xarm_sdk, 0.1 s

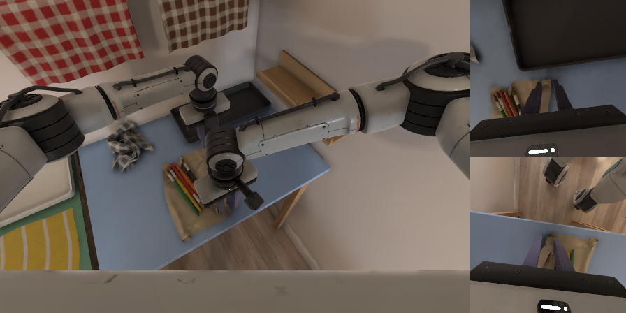R 346 19 33, 0 0 -100, -50 87 0, 30. L 566 83 34, 4 2 -100, 50 -87 0, 30. Base. Head 0 56. Camera 141 0 573, 56 0 -83, 0 -100 0
right.set_servo_cartesian([345.6, 18.8, 33.4, 179.7, 0.1, -150.0])
right.set_gripper_position(199)
left.set_servo_cartesian([566.1, 83.0, 33.6, -180.0, -2.7, 30.1])
left.set_gripper_position(196)
base.move(0.0, 0.0, 0.0)
head.move(0.0, 55.9)

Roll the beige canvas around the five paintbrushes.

right.set_servo_cartesian([345.6, 18.8, 44.4, 179.8, 0.0, -150.1])
right.set_gripper_position(232)
left.set_servo_cartesian([565.0, 82.9, 44.6, -179.7, -3.2, 29.6])
left.set_gripper_position(229)
base.move(-0.2, 0.0, 0.0)
